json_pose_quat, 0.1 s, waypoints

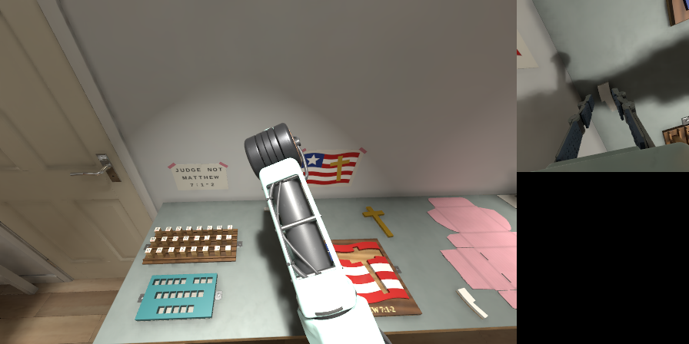R 630 55 853, 0 -1 -100, -100 8 0, 43. Base. Camera 7 135 1491, 80 0 -60, 0 -100 0
{"arm": {"position": [0.630, 0.055, 0.853], "rotation": [0.004, 0.679, -0.734, 0.004], "gripper": 0.043}, "base": [0.000, 0.000, 0.000]}

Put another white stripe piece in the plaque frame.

{"arm": {"position": [0.626, 0.058, 0.845], "rotation": [0.000, 0.682, -0.732, -0.001]}, "base": [0.000, 0.001, 0.000]}
